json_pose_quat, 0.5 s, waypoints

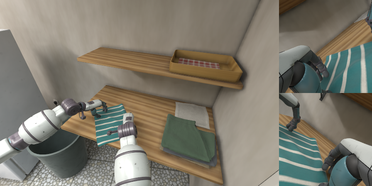R 800 -139 811, 33 10 -94, 90 27 34, 34, tips 21 31 153, 30 85 155, 6 85 154. L 844 97 811, 32 -11 -94, -88 32 -34, 35, tips 21 -30 153, 30 -86 155, 6 -86 154. Base. Camera 246 -394 1504, 78 26 -57, 33 -94 2
{"right": {"position": [0.800, -0.139, 0.811], "rotation": [0.104, 0.589, 0.789, 0.139], "gripper": 0.034, "thumb": [0.021, 0.031, 0.153], "index": [0.030, 0.085, 0.155], "middle": [0.006, 0.085, 0.154]}, "left": {"position": [0.844, 0.097, 0.811], "rotation": [0.103, -0.566, 0.806, -0.139], "gripper": 0.035, "thumb": [0.021, -0.030, 0.153], "index": [0.030, -0.086, 0.155], "middle": [0.006, -0.086, 0.154]}, "base": [0.000, 0.000, 0.000]}

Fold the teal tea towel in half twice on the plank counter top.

{"right": {"position": [0.744, -0.119, 0.807], "rotation": [0.108, 0.618, 0.767, 0.135], "gripper": 0.040, "thumb": [0.022, 0.025, 0.155]}, "left": {"position": [0.874, 0.087, 0.808], "rotation": [0.094, -0.531, 0.830, -0.145], "gripper": 0.037, "thumb": [0.020, -0.028, 0.153]}}
